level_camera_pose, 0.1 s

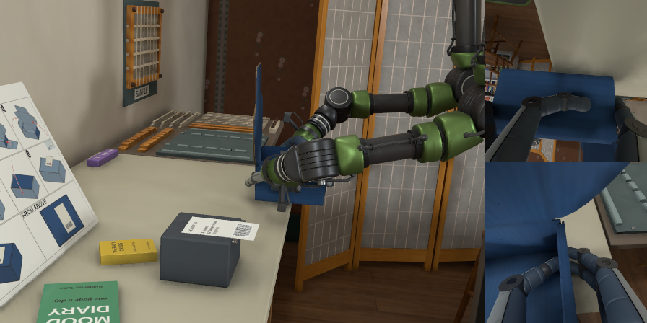R 102 380 1511, -69 71 14, 13 -6 99, 2, tips 0 -13 139, 12 7 146, -12 6 144. L 115 371 1288, 11 50 86, -99 0 13, 105, tips 0 79 143, 12 18 116, -12 -104 127. Base. Camera 1209, 1 24 97, 100 -6 0
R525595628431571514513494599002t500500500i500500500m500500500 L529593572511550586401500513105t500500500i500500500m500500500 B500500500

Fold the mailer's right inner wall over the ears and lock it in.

R525598627424563513512494599000t500516493i500476486m500478488 L528593572511550586401500513090t500494503m500515512
